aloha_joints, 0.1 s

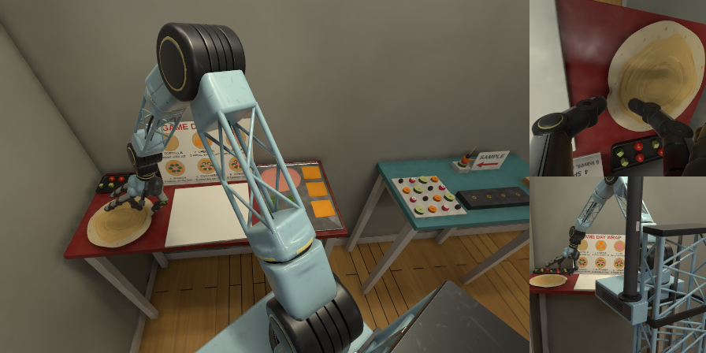R joints 6 41 18 104 3 26 -55, 753 163 78, 15 25 -96, 48 83 29, 30, tips 0 -28 176, 30 125 157, 0 25 178, -30 125 157. Torso joints 586. Base. Camera 4 154 840, 56 -43 -71, -60 -80 0
[0.100, 0.707, 0.321, 1.820, 0.058, 0.453, -0.966, 0.20, 0.000, -0.028, 0.176, 0.030, 0.125, 0.157, 0.000, 0.025, 0.178, -0.030, 0.125, 0.157, 0.586, 0.000, 0.000, 0.000]

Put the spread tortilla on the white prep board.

[0.099, 0.714, 0.321, 1.819, 0.057, 0.446, -0.967, 0.20, 0.000, -0.028, 0.176, 0.030, 0.125, 0.157, 0.000, 0.025, 0.178, -0.030, 0.125, 0.157, 0.586, 0.000, 0.000, 0.000]
